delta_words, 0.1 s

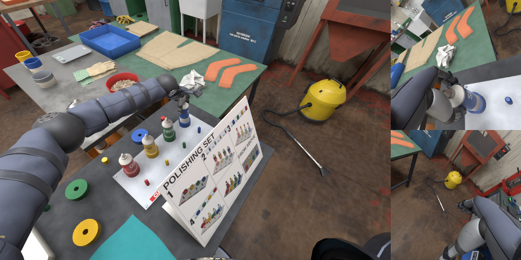R 532 244 219, 0 100 0, 53 0 85, 96, tips 15 -12 123, 21 106 124, 4 106 125, -13 107 122, -28 104 102. L -55 536 557, -1 100 1, -25 0 -97, 38, tips 15 -19 124, 24 -72 125, 7 -71 125, -10 -43 56, -22 -42 51. Base. Head -6 51. Camera 1506, 0 78 62, 100 0 0

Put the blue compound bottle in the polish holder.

R right 0 L down 5 near 1 tipaway 0 close 15t502478495i498512497m500510497r500501500l501500500 B500500500
